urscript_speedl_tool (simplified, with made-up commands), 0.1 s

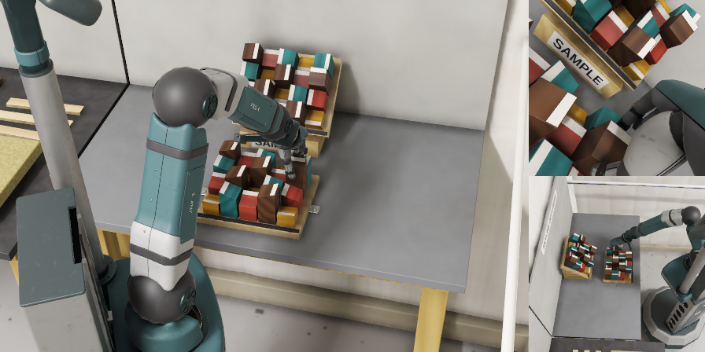R 19 1165 1344, 8 100 -4, 37 1 93, 22, tips 15 21 124, 15 71 125, 7 45 63. Base. Camera 1270, -3 66 75, 100 4 0

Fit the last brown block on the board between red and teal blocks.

speedl(in_tool([0.000, 0.001, -0.004, 0.00, 0.00, 0.00]), a=5)
rq_move(201)
set_thumb([-0.005, -0.091, 0.015])
set_index([-0.009, 0.091, 0.015])
set_middle([0.000, 0.000, 0.000])
set_base([0.000, 0.000, 0.00])
